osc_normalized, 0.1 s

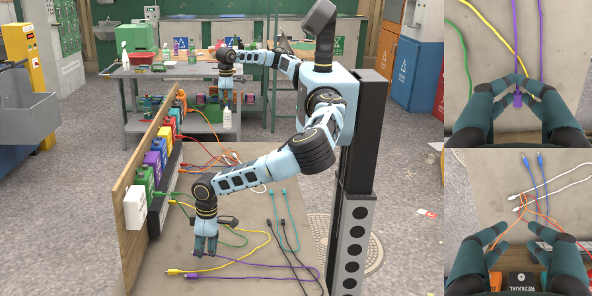R 402 -325 1117, 1 0 -100, -1 100 0, 31, tips 19 -24 131, 19 23 131, -19 23 131, -19 -24 131. L 431 430 903, 3 -1 -100, 12 99 0, 0, tips 18 0 129, 19 -8 132, -19 -13 131, -19 12 131. Base. Camera 333 1379 1657, 5 -91 -40, -100 -5 -1

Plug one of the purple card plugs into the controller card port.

[0.000, 0.000, 0.000, 0.000, 0.000, 0.000, 0.44, 0.000, 0.000, 0.000, 0.000, 0.000, 0.000, 0.000, 0.000, 0.000, 0.000, 0.000, 0.000, -0.014, -0.017, 0.029, 0.000, 0.000, 0.000, 1.00, 0.000, 0.000, 0.000, 0.000, 0.000, 0.000, 0.000, 0.000, 0.000, 0.000, 0.000, 0.000, 0.000, 0.000, 0.000]
